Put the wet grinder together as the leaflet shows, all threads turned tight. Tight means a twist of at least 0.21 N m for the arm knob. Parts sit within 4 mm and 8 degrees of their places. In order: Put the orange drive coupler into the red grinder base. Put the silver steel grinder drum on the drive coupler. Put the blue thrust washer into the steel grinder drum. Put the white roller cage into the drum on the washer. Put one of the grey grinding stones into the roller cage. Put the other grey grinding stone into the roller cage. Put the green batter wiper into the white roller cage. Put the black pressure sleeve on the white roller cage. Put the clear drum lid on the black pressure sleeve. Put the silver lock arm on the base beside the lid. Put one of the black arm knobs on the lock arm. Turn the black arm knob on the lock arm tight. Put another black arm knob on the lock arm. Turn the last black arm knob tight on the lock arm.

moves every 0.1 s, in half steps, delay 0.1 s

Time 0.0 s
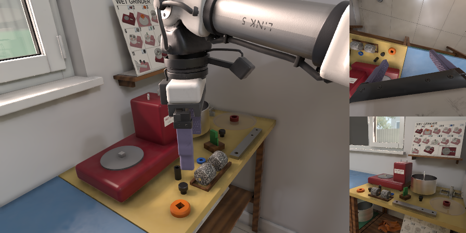C523 R507553340500600499480500402110e567517277

hold
B502497498
B508490492
B516480484
B522471477
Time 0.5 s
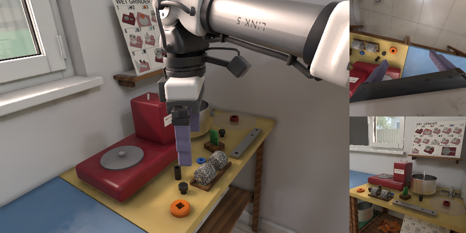C523 R506553345500600500479500402110e566517280

B525465473
B526465473
B523470477
B517478482
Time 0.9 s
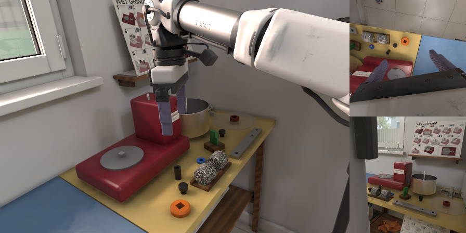C523 R499553374500600499472499404110e554517302

B510487490
hold
hold
hold
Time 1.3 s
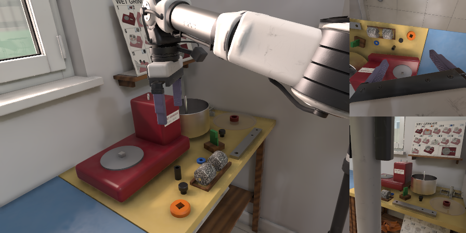C523 R496553383500600499469499405110e549517314

hold
hold
hold
hold
R500520498500488500468e511488495
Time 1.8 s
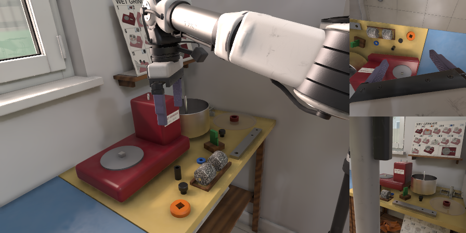C523 R497553383500600499469500405110e549517313

R500544498500476500500e517478494
R503568494500462500500e517494490
R503584492500450500500
R505596492502444500500
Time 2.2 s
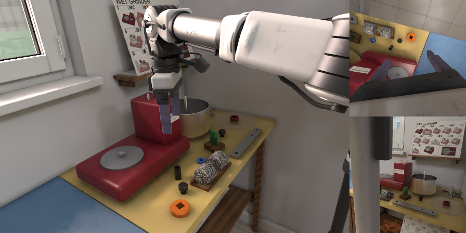C523 R497561382500600499485499401090e551515312

R503600492502444500500
R503602492500442500500
R503600492500442500500
R505600494500442500500
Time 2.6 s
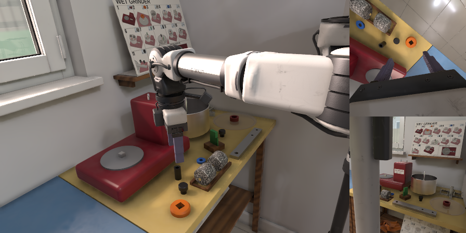C523 R497582381501600500526500403078e553523310

R505600494500442502500
R503594494500446502500
R503586492500452500500
R503566494500462500500
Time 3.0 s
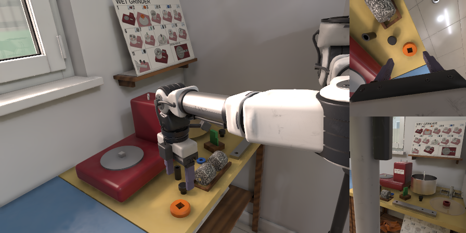C523 R498603380500600500563500422078e553532309

R502544496500474500500
R502522498500486500500
hold
R500500500
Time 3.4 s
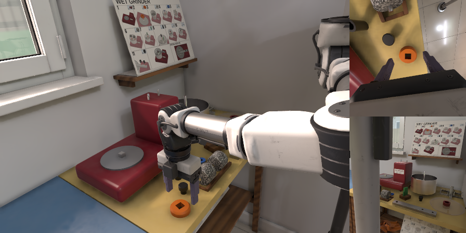C523 R498613379500600500577500437078e553537309

hold
hold
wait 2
R494514495
R489528491e502524500
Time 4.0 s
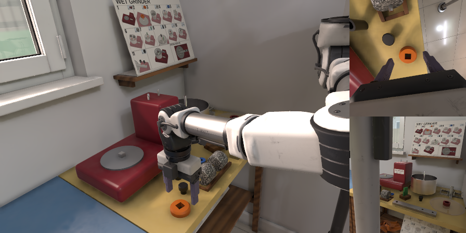C523 R498613379500600500577500437078e553537309

R491540491e504528498
R494540495500500502500
R498534498
R500524500
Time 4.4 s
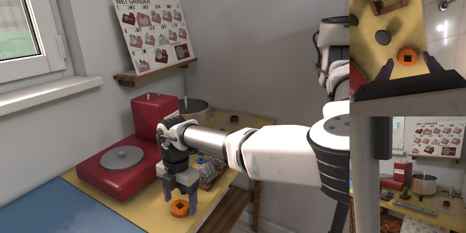C523 R497621377500600500577500437078e553542309

hold
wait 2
R500500500500500500467
hold
hold
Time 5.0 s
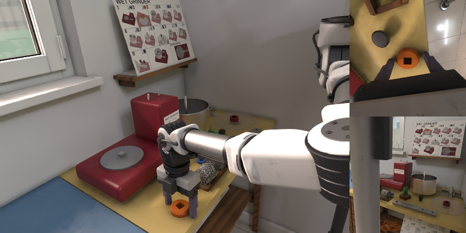C523 R497623377499600500577500437078e553543310

hold
hold
hold
hold
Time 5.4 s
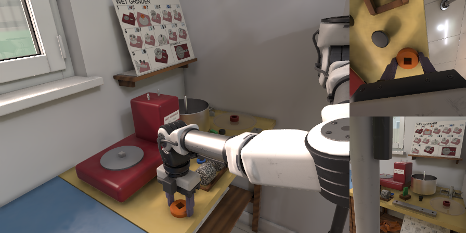C523 R497623377500600500577500437056e553543310

hold
R491480505
R483460514500498500500
R465444529500494500500
R449436545502490500500
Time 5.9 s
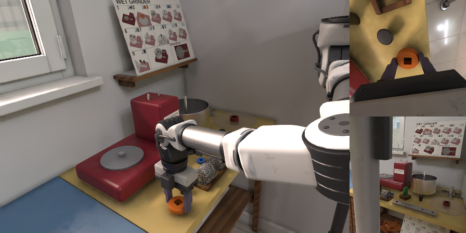C523 R495619378500600500578500437056e552541310

R437434554500488500500
R432438560500486500500
R431446566500488500500
R431454570500488502500
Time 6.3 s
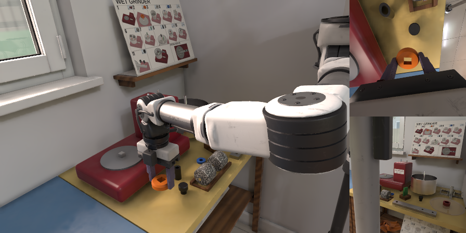C523 R483606389500600500583500444056e539536319

R428466575500488502500
R428476579500486502500
R430482582500488500500e443502587
R432488582500488502500
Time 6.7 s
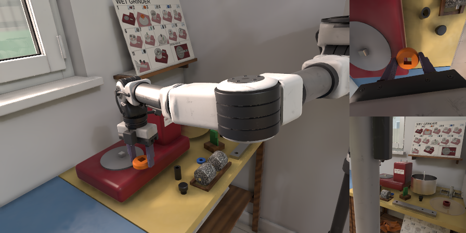C523 R468599404500600500587500452056e526533335

R432492578500488502500
R435494572500488502500
R448496555500492502500
R464500537500494502500
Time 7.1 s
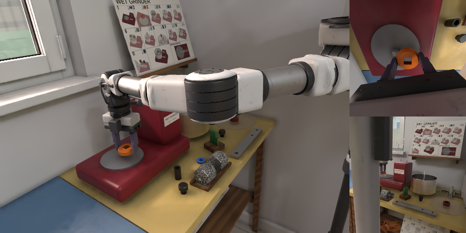C523 R454596420500600499591500459056e515533355

R480500516
hold
hold
hold
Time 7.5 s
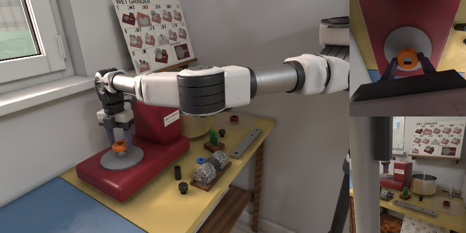C523 R449596425499600499592500462056e513533362

hold
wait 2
R498514498
R496526498
R496528498
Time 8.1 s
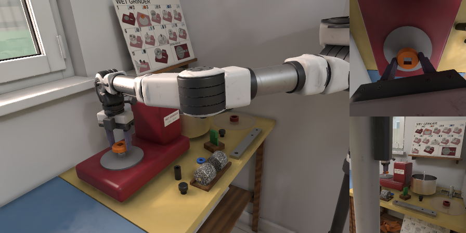C523 R448598425499600499592500462056e513534362

R498520498
R500516500
R500516500
R500518500
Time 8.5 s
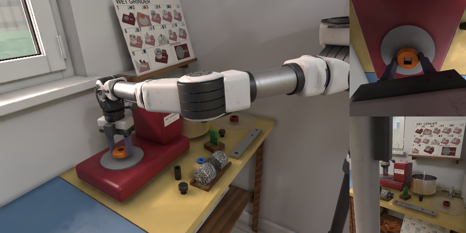C523 R448603424499600499592500462056e513536362

R500516500
hold
R502502500
hold
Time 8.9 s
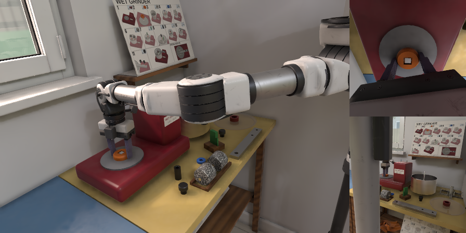C523 R448605424499600499592500462056e513538362

hold
hold
R500502500500500500514
hold
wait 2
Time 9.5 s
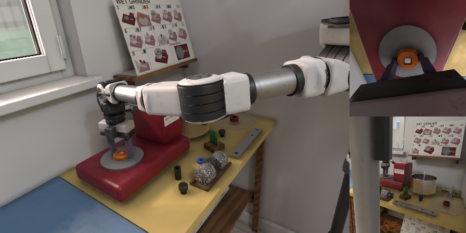C523 R448605424500600499592500462063e513538362

hold
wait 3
R500476502500500500470
R503452506
R514428517
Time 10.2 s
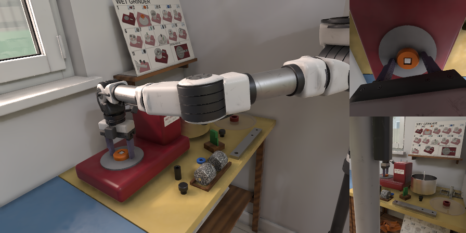C523 R448604424500600499592500462070e513537362

R525414531
R534406539
R538404546
R542406548
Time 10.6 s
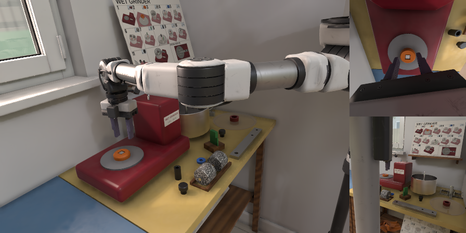C523 R452589429499600499592501462045e513528363

R543408550502500498500
R547414557
R552424565
R555438574
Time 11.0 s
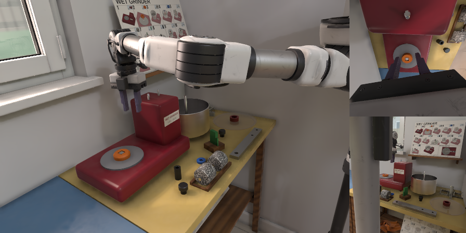C523 R462567441499600500592501462040e513518367

R559452580
R564472589
R566490591
R565506593
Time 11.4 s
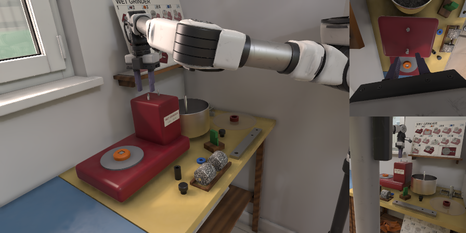C523 R474557457499600500592501462040e513512377

R566516591
R566524589
R566528587
R568532585e504518567
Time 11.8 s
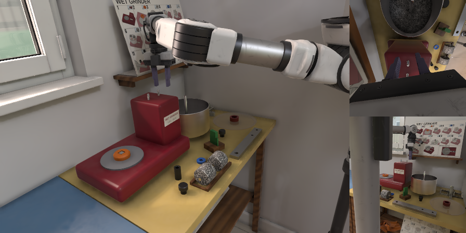C523 R487560477500600500592500462040e512512391

R570536583e506522567
R569540577
R564538568
R551532553
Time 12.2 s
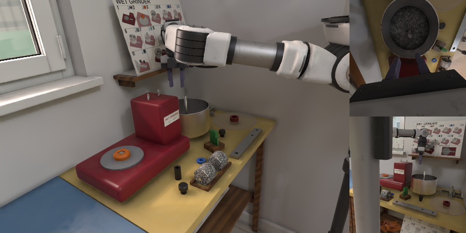C523 R501567494500600500592500462040e513516405

R535522536
R516512518
hold
hold
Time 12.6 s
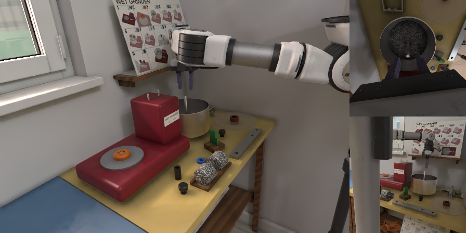C523 R509572502499600500592500462040e515518413

hold
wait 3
R495518491
R491536485
R491552487
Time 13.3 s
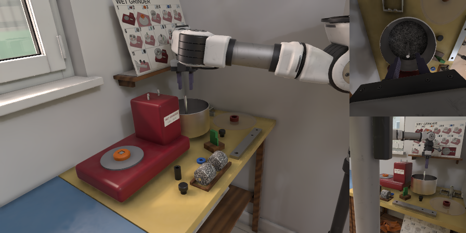C523 R509573502499600500592501462040e515519412

R497556494
R500558498
R500554500
R500544500
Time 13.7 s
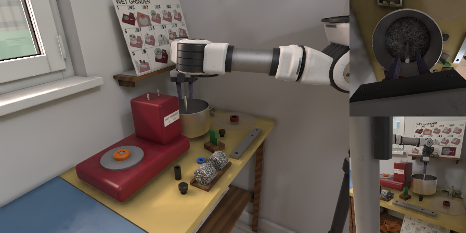C523 R508585500500600500592500462040e513525410

R500532500
R500516500
hold
hold
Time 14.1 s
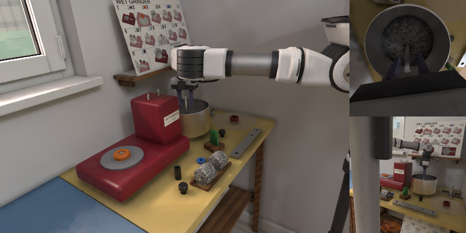C523 R508592500500600500592500462040e513528410

R500500500500500500460
hold
hold
hold
hold
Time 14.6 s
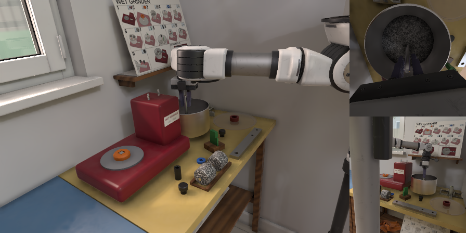C523 R508592500500600500592500462014e513528410

hold
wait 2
R500482500
R502462498
R505432494
